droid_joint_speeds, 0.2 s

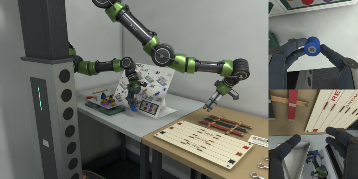R joints 69 40 47 35 -107 117, 301 -669 115, -29 48 -83, -95 -22 21, 51, tips 0 -35 145, 12 33 146, -12 33 147. L joints -71 14 84 28 -71 131, 209 -289 71, 1 2 -100, -45 -89 -2, 23, tips 0 20 145, 12 -20 147, -12 -21 147. Torso joints 697. Base. Camera -750 -937 500, 80 54 -28, 56 -83 -1

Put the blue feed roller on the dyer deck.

[0.00, 0.02, -0.04, 0.00, 0.01, -0.01, 0.59, 0.000, 0.000, 0.000, 0.000, 0.000, 0.000, 0.000, 0.000, 0.000, 0.23, -0.55, 0.93, 0.05, -0.45, -0.02, 0.94, 0.000, -0.015, -0.010, 0.000, 0.005, 0.000, 0.000, 0.010, -0.005, 0.000, 0.000, 0.000, 0.00]
